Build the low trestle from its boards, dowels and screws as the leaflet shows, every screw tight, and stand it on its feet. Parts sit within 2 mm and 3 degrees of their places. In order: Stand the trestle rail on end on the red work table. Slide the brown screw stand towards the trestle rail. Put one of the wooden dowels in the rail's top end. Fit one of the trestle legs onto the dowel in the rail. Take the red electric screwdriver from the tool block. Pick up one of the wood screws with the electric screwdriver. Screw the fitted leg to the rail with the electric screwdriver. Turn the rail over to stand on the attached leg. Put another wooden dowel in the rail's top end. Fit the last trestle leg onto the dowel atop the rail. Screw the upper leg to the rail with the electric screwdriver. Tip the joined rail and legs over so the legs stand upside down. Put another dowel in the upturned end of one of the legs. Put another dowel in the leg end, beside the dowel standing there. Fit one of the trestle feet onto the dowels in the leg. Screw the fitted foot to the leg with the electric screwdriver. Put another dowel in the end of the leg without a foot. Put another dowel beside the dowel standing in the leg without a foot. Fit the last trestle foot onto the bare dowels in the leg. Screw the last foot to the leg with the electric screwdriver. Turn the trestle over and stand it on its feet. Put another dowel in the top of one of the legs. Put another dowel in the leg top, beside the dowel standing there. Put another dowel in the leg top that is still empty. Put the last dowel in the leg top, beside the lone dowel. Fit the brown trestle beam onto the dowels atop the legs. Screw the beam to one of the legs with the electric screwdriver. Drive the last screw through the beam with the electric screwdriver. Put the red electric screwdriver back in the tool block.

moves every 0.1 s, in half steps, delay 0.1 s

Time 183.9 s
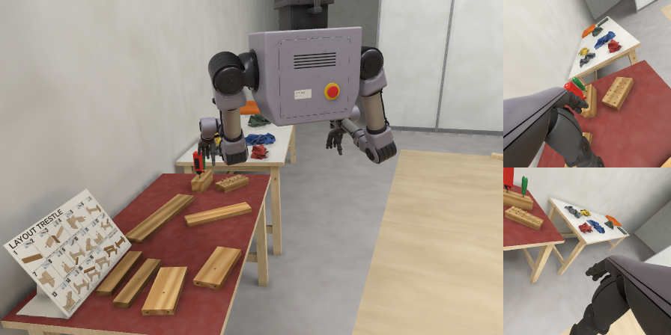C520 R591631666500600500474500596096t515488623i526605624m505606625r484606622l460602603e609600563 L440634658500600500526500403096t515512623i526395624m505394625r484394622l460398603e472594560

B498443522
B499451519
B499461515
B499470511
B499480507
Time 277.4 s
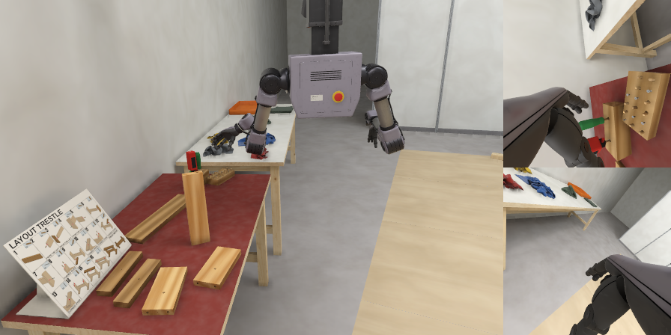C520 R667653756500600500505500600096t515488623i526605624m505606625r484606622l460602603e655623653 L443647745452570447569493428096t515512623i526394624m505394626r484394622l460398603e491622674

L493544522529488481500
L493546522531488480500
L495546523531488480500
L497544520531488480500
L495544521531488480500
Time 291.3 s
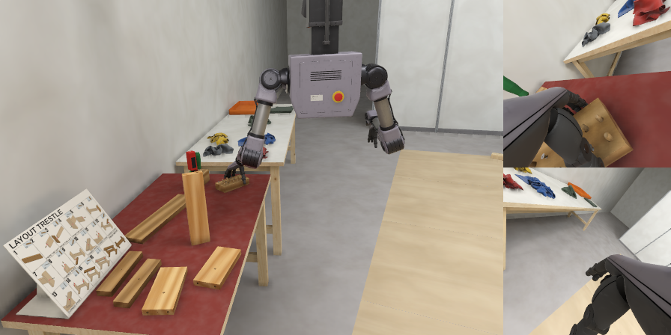C520 R667653756500600500505500600096t515488623i526605624m505606625r484606622l460602603e655623653 L463690729500600500566500425096t515512623i526395624m505394625r484394622l460398603e487623631

L500434500
L500446500
L500464500
L500484500
hold
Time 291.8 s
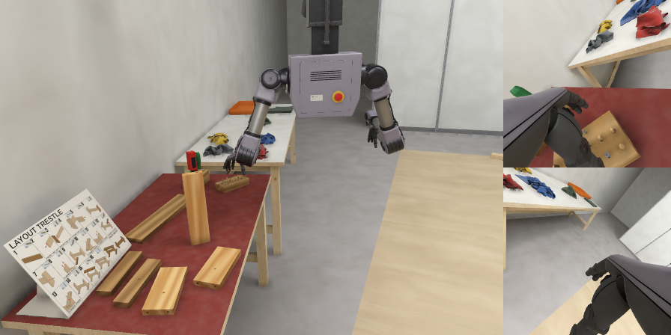C520 R667653756500600500505500600096t515488623i526605624m505606625r484606622l460602603e655623653 L463676729500600500566500425096t515512623i526395624m505394625r484394622l460398603e481621629

hold
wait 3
L499498503
hold
hold
hold
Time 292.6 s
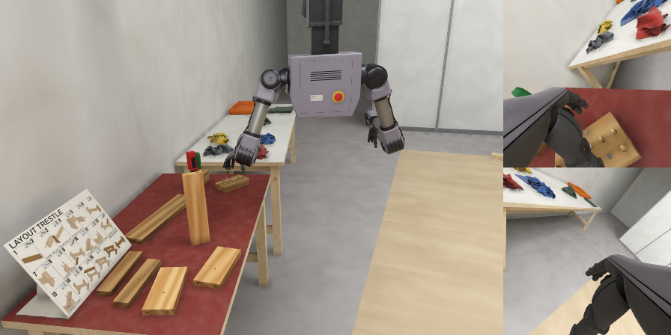C520 R667653756500600500505500600096t515488623i526605624m505606625r484606622l460602603e655623653 L463675729500600500566500425096t515512623i526395624m505394625r484394622l460398603e481620629

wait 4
Lr500501500
Lr502520500l502508504
Lr504552486l507534505
Lt500501500r504559460l512559486
Lr502540448l510552459
Lr500513461l505526457
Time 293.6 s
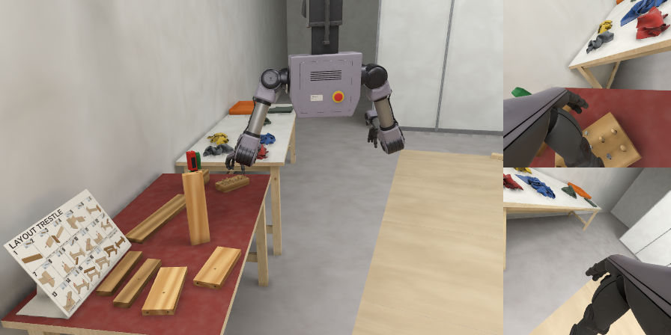C520 R667653756500600500505500600096t515488623i526605624m505606625r484606622l460602603e655623653 L463675729500600500566500425096t515512623i526395624m505394625r489455594l471450599e481620629

Ll501505474
Ll500499490
L503502501t500498501i499506502m500502500l500499495
L519506512500504506500t500495501i499510501m500505500r500500499
L536510523502506512500t500492501i499512501m500508500
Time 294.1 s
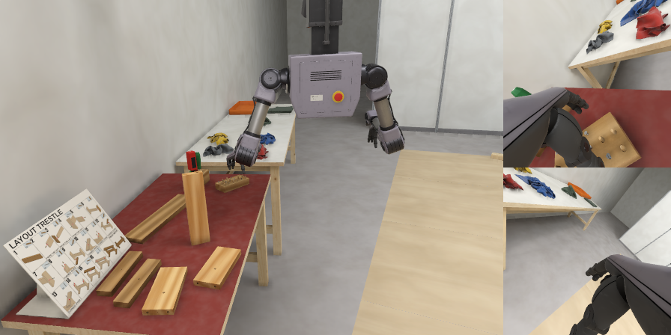C520 R667653756500600500505500600096t515488623i526605624m505606625r484606622l460602603e655623653 L463675730500600500566500425096t515511623i526398625m505395625r489460567l473462561e481621629

L539512526502506512500t500490501i499510500m500510500
L528510518499506509500t500490500i499509500m500510500
L512504510t500489500i499510500m500511500
Lt500489500i499511500m500511500
Lt500489500i499511500m500511500
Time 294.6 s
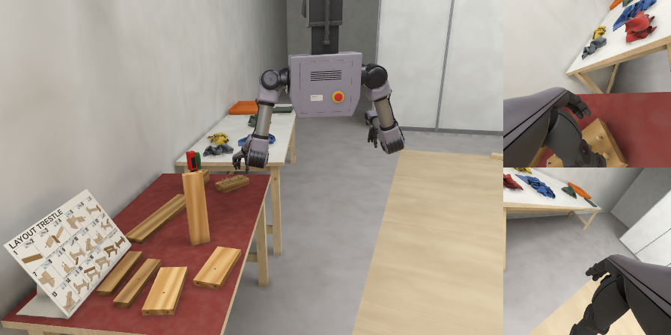C520 R667653756500600500505500600096t515488623i526605624m505606625r484606622l460602603e655623653 L470677734492600500562505422067t515495624i524416626m505411625r489460566l473462560e494625633

Lt500489500i499511500m500511500
Lt500489500i499511500m500511500
Lt500490500i499510500m500511500
Lt500490500m500510500
Lt500490500i499506500m500510500
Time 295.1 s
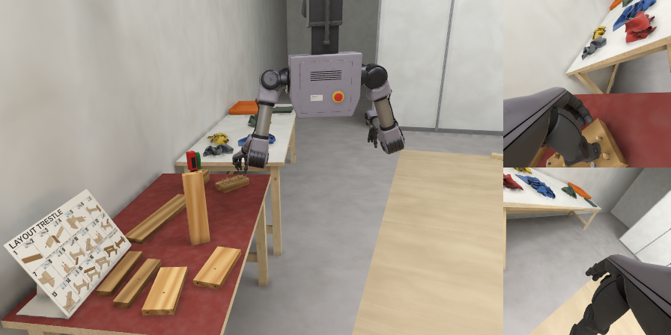C520 R667653756500600500505500600096t515488623i526605624m505606625r484606622l460602603e655623653 L470677734492600500562505422033t515479624i522433626m505429625r489460566l473462560e494625633

Lt500491500m500505500
Lt500496500m500505500
Lt499500500m500501500
Lt500494498i500504498m500504498r500500499l500500499
Lt500499499i500501499m500501499r500500501
Lt500499500i500499500m500500501r500500501
Lm500499501
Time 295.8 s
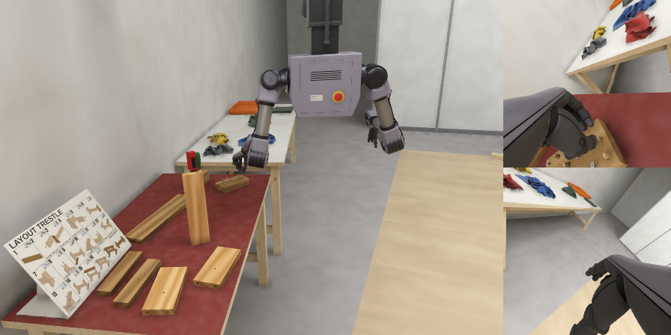C520 R667653756500600500505500600096t515488623i526605624m505606625r484606622l460602603e655623653 L470677734492600500562505422013t515468623i522440625m505439624r489460566l473462559e494625633

hold
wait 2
L502512499501500502500
L503522497
L503530497
L500528500502500499500
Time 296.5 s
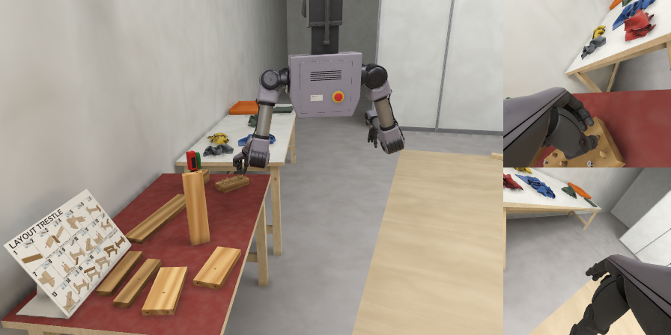C520 R667653756500600500505500600096t515488623i526605624m505606625r484606622l460602603e655623653 L470680734491600500562506422015t515468624i522438625m505438625r489460567l473462559e495626633

L500522500
L500516500
L500510500
hold
L500500500
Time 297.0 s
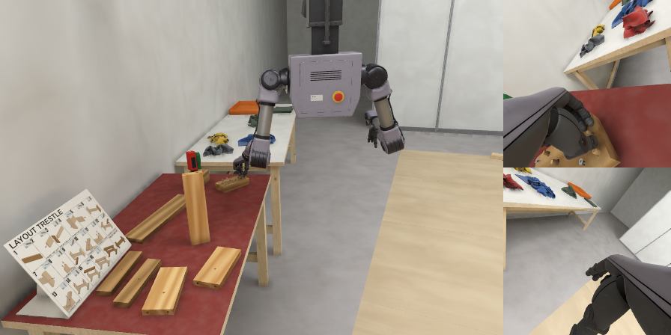C520 R667653756500600500505500600096t515488623i526605624m505606625r484606622l460602603e655623653 L470685734492600501562506422015t515468624i522438625m505438625r489460567l473462559e496626634

Lt500499500i500501500m500502500
Lt500496500i500505500m500505500
Lt500496500m500505500
Lt500496500i500505500m500505500
Lt500496500i500505500m500505500
Lt500496500i500505500m500505500
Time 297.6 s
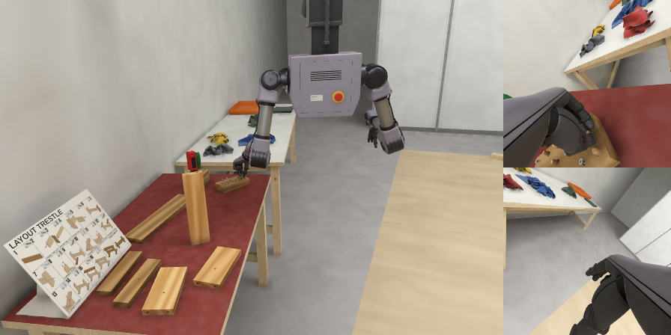C520 R667653756500600500505500600096t515488623i526605624m505606625r484606622l460602603e655623653 L470685734492600501562506422005t515464624i521443625m505444625r489460567l473462559e496626634

Lt500496500i500505500m500505500
Lt500497499i500501499m500502499r500500499
Lt500493497i500502498m500503497r500500497l500500498
hold
Lt500492498i500503500m500506498r500500497l500500498
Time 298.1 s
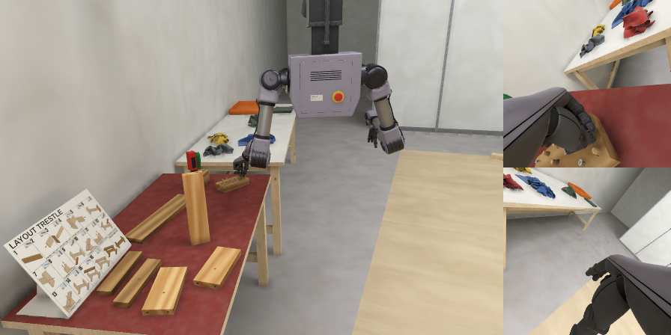C520 R667653756500600500505500600096t515488623i526605624m505606625r484606622l460602603e655623653 L470685734492600501562506422000t515461624i521448624m505446625r489460565l473462558e496626634

Lt500495499i500502500m500505498r500500497l500500498
Lr500500497l500500498
Lm500505498r500500497l500500498
Lr500499498l500499498
hold
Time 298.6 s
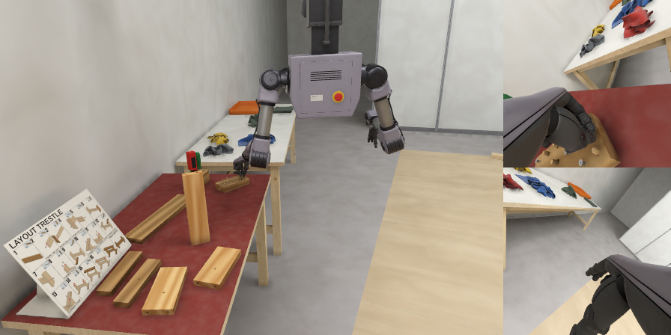C520 R667653756500600500505500600096t515488623i526605624m505606625r484606622l460602603e655623653 L470685734492600501562506422000t515461624i521449625m505446626r489460560l473462555e496626634

hold
hold
hold
hold
hold
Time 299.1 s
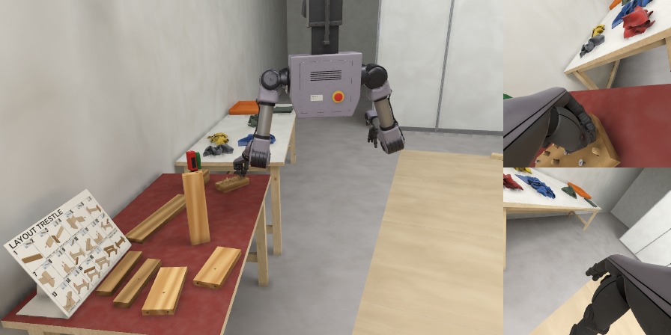C520 R667653756500600500505500600096t515488623i526605624m505606625r484606622l460602603e655623653 L470685734492600501562506422000t515461624i521449625m505446626r488459559l473461554e496626634

hold
hold
hold
hold
hold
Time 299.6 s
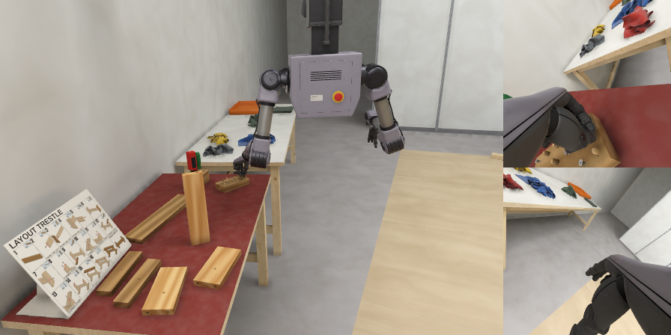C520 R667653756500600500505500600096t515488623i526605624m505606625r484606622l460602603e655623653 L470685734492600501562506422000t515461624i521449625m505447626r488459559l473461554e496626634

hold
hold
Li500500501m500506497r500499499l500500499
R500504489500502500500 L500488500
R499508468500504500500 L500468500
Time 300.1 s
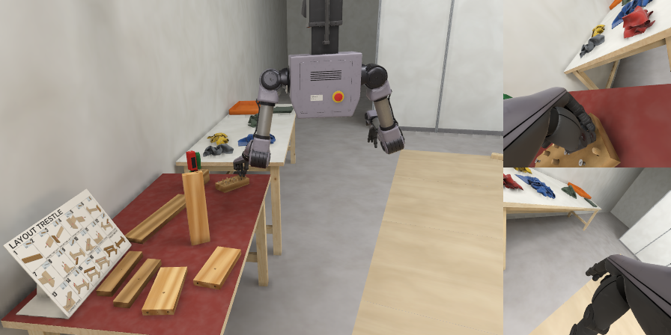C520 R667653756500600500505500600096t515488623i526605624m505606625r484606622l460602603e655623653 L470684734492600501562506422000t516461624i521448626m505447626r488458559l473461553e496626634

R499516443500508500500 L502440499
R498524418500514500500 L505416502500502500500t499494498i500501498m500505497
R500528404500516500500 L517402511500508500500
R500530398500516500500 L531400521498516501500t499493498i500501499
R500530398500516500500 L544402527498522501500t499492498m500506497r500500499l500499499
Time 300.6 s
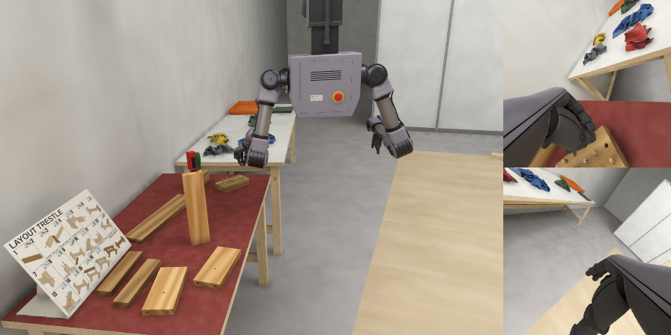C520 R667659737500600501515499599096t515488623i526605624m505606625r484606622l460602603e657622635 L472665736492600502559506419000t515461624i521448624m505447625r488458558l473461553e494625633

R500530398498516501500 L546406528500526500500i500502500r500499498
R498528401498516501500 L547402530501526502500m500507497l500499499
R499524413500514500500 L546404528500526500500
R500518436500510500500 L544410527500524500500
R499514456500506500500 L536420523500522500500
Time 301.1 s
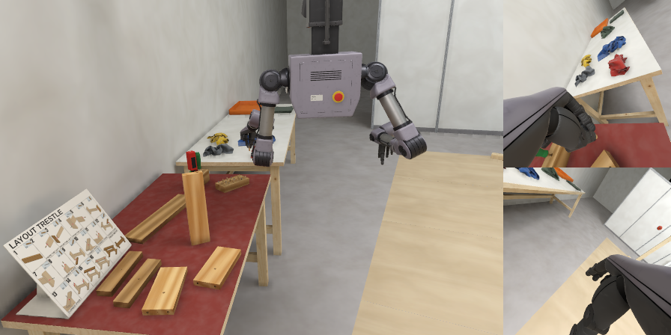C520 R667665713500600500529500596096t515488623i526605624m505606625r484606622l460602603e659614609 L484641743492600504539507408000t515461624i521448625m505447626r488457557l472460552e500628643

R500508477500504500500 L529440517500516500500
L520458514500510500500
L511478507500506500500
L505490502
hold
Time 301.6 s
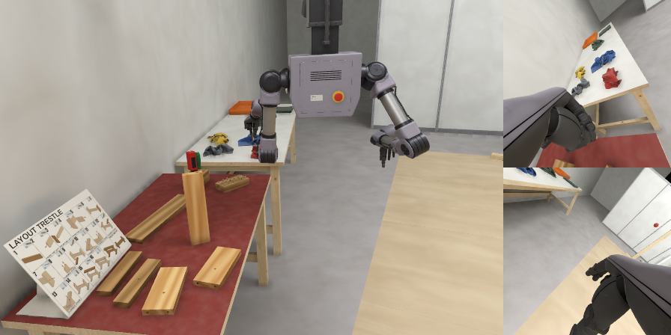C520 R667667709500600500531500595096t515488623i526605624m505606625r484606622l460602603e659611603 L490629746492600505529507405000t515461624i521448625m505447626r488457556l472460552e506629655

hold
hold
B499499505
B497498517
B495495535
B493493551
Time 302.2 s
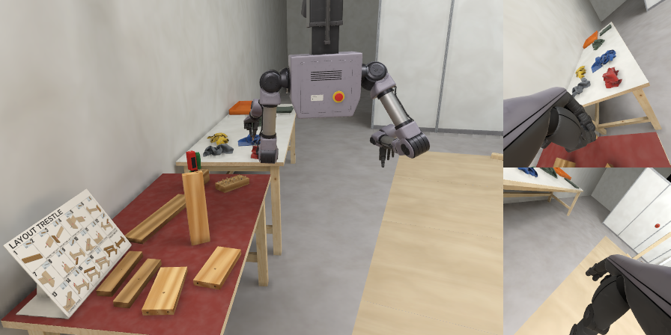C520 R666667710500600500529500596096t515488623i526605624m505606625r484606622l460602603e660611605 L488629744492600505531507405000t515461624i521448625m505447626r488457556l472460552e506629653

B492491562
B492490566
B492491561
B493492552
R499500498 B495495535
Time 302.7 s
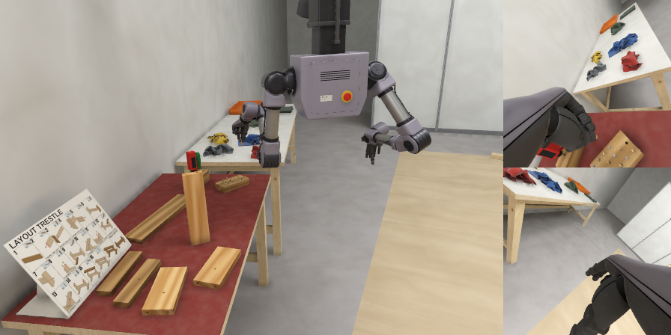C520 R653667725501600500509500600096t515488623i526605624m505606625r484606622l460602603e668611621 L472629722491600503550507414000t515461624i521448625m505447626r488457556l472460552e508629636

B498498518
B499499512
B497498523
B493496542
B490494557
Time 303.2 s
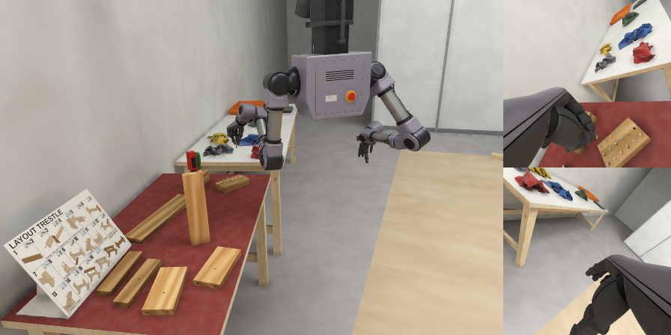C520 R646667730500600500499500600096t515488623i526605624m505606625r484606622l460602603e671611628 L466628711491600502558507419000t515461624i521448625m505447626r488457556l472460552e510629629

B489494564
B490494565
B491494560
B493495547
B495497530
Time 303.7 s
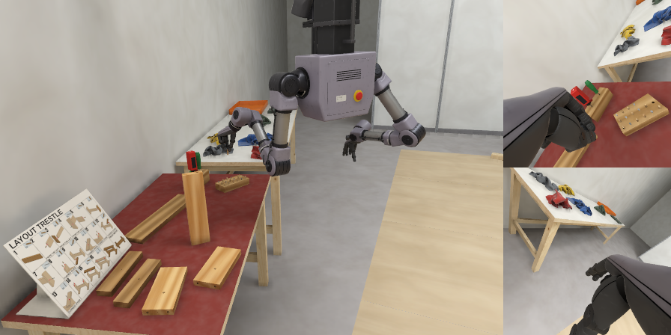C520 R627667739501600500478500597096t515488623i526605624m505606625r484606622l460602603e674611645 L456629681491600501574507433000t515461624i521448625m505447626r488457556l472460552e516629611

B497499514
L498500501 B497500514
B495499528
B492498546
B489497560
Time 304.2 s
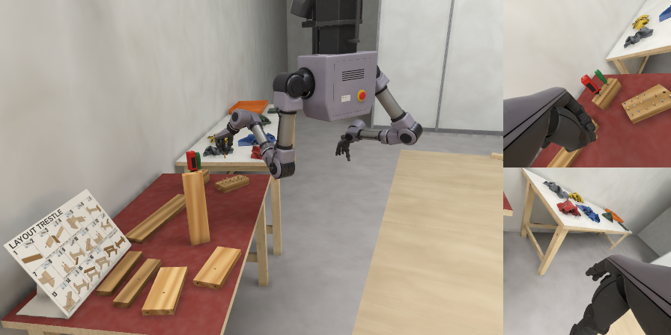C520 R618667742500600500469500595096t515488623i526605624m505606625r484606622l460602603e674611652 L453629668490600500580507440000t515461624i521448625m505447626r488457556l472460552e520629604

B487497566
B487497564
B489497555
B493498541
B496499522
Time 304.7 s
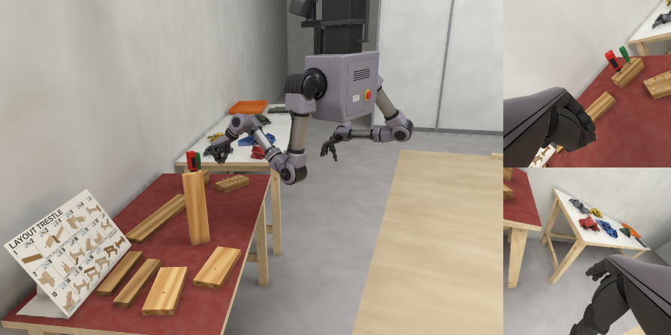C520 R597667743500600500449500586096t515488623i526605624m505606625r484606622l460602603e670611667 L451629636491600498591507458000t515461624i521448625m505447626r488457556l472460552e530629587

B498500512
B497500519
R500500500 Lt499492497m500508496r500500499l500500499 B494500536
B490501553
B488501563
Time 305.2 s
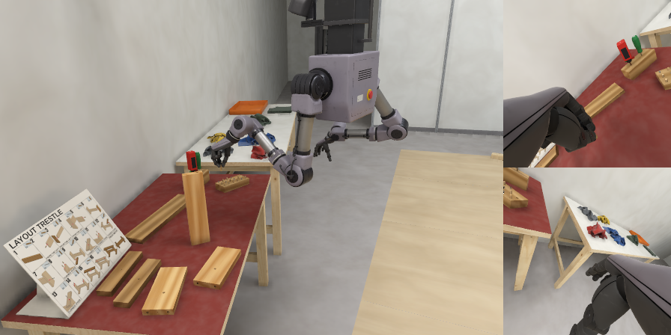C520 R588667742500600501442500581096t515488623i526605624m505606625r484606622l460602603e667611674 L452629622491600497594507467000t515461624i521448625m505447626r488457556l472460551e536629581

B487501566
B488500562
B490500553
B494500536
B497500518
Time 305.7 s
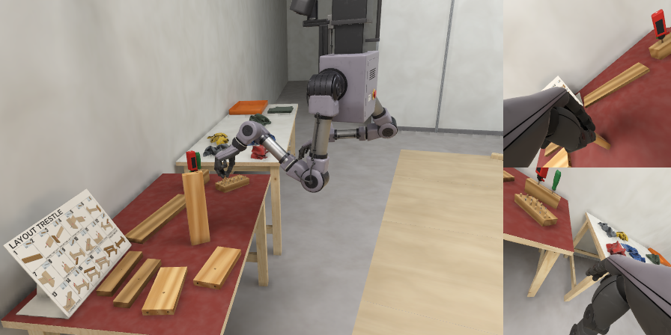C520 R566667735500600500426500567096t515488623i526605624m505606625r484606622l460602603e658611686 L460629589492600495599507488000t515461624i521448625m505447626r488457556l472460551e550629567

hold
hold
hold
hold
hold
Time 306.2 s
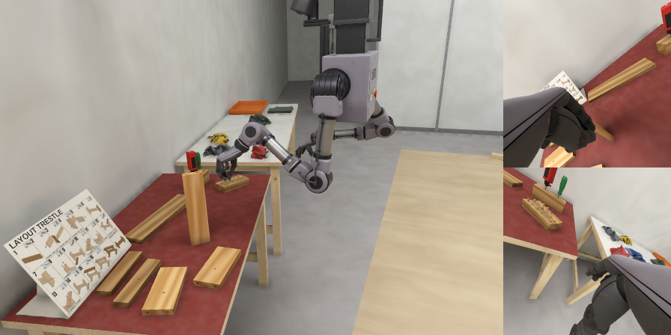C520 R563667734500600500424500564096t515488623i526605624m505606625r484606622l460602603e657611687 L461629585492600494599507491000t515461624i521448625m505447626r488457556l472460551e552629565

L491484503500506500500
L479466507500512500500
L463444509500518500500
L455434510502522499500
L449428506502526499500
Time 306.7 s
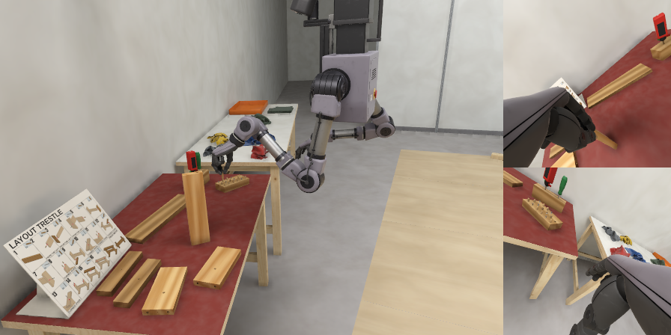C520 R563667734500600500423500564096t515488623i526605624m505606625r484606622l460602603e657611688 L456621586492600495598507482000t515461624i521448625m505447626r488457556l472460551e544627563

L442430499502526499500
L434438488499526498500
L429452479499524498500
L430468472500520500500
L441482472500516500500
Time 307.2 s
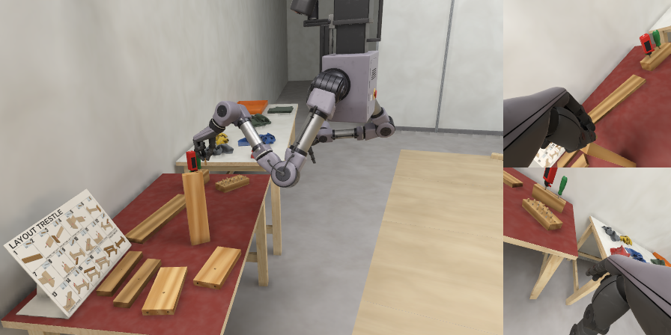C520 R563667734500600500423500564096t515488623i526605624m505606625r484606622l460602603e657611688 L440605584492600497592506460000t515461624i521448625m505447626r488457556l472460551e518615547

L457492480500510500500
L473494489502506499500
L487498494
hold
hold
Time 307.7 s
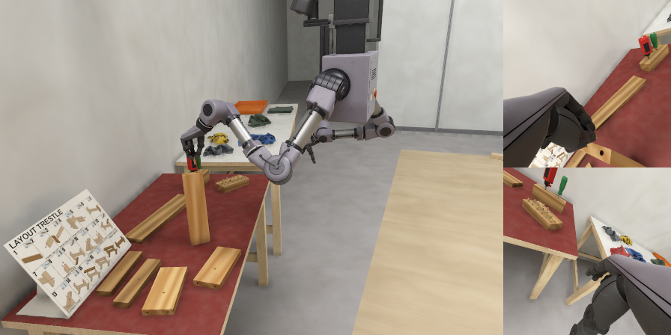C520 R563667734500600500423500564096t515488623i526605624m505606625r484606622l460602603e657611688 L432603580493600498589505454000t515461624i521448625m505447626r488457556l472460551e511606537

hold
hold
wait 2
L499500503
hold
L499500503
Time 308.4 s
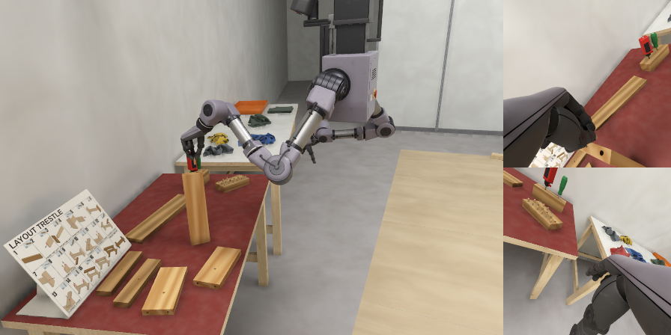C520 R563667734500600500423500564096t515488623i526605624m505606625r484606622l460602603e657611687 L431603580493600498589505454000t515461624i521448625m505447626r488457556l472460551e512607537

hold
hold
L505508490498500501500
L510518480
L510522475
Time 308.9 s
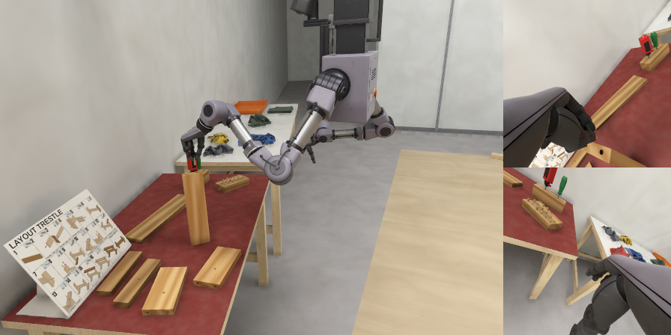C520 R563667734500600500423500564096t515488623i526605624m505606625r484606622l460602603e657611687 L432604579492600497589505454000t515461624i521448625m505447626r488457556l472460551e512607537

L508520480501502502500
L503516490
L501516496
L500514500
L500510500
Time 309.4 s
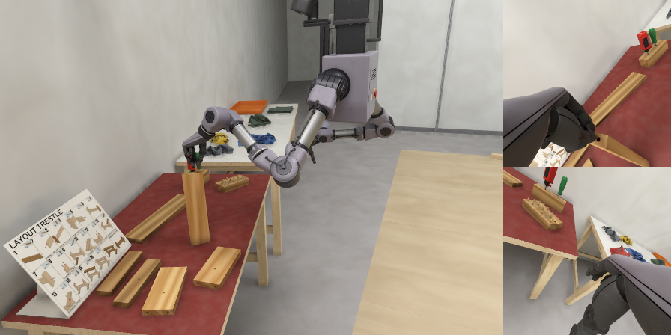C520 R563667734500600500423500564096t515488623i526605624m505606625r484606622l460602603e657611688 L433609576492600497588506453000t515461624i521448625m505447626r488457556l472460551e517605527

L500508500
L500508500
L500510500
L502512499
L502512499
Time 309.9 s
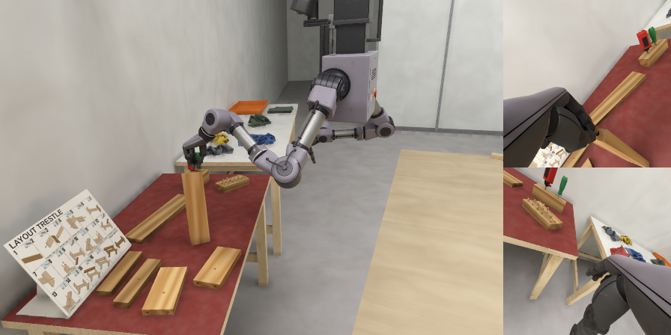C520 R563667734500600500423500564096t515488623i526605624m505606625r484606622l460602603e657611687 L433611576491600497588506453000t515461624i521449625m505447626r488457556l472460551e518605528

L502510499
Lt500493497m500506497
Li500501499r500500501
L500498500l500500501
L501494502t499492498
